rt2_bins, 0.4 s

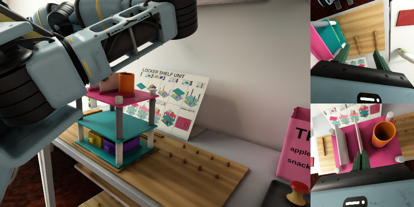R 382 -51 289, 57 -1 -82, -2 -100 0, 3. L 464 221 297, 0 0 -100, 48 87 -1, 70. Base. Camera -61 -621 417, 76 58 -29, 62 -78 5

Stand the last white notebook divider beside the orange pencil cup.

0 129 128 130 128 128 128 201 128 128 128 128 128 128 92 128 128 128
